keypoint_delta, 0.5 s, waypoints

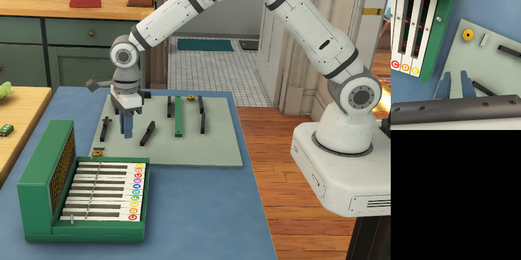R -156 599 1102, -1 100 -1, -46 0 89, 19. Camera 1571, 2 47 88, 100 -5 0

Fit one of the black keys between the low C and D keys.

R538504617520501521483500479
